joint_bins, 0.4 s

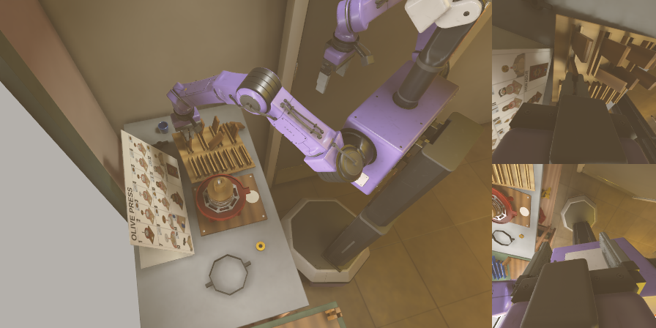R joints 156 14 78 106 4 -100 111, 260 41 432, 0 0 -100, 0 -100 0, 94. L joints 128 14 -6 75 10 -60 -15, 589 382 151, 1 2 -100, -35 -94 -2, 9. Torso joints 798. Base. Camera -37 732 1085, 35 -38 -86, -71 -70 2

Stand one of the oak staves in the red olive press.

129 128 129 128 129 128 129 255 156 122 109 169 137 145 164 0 128 128 128 128
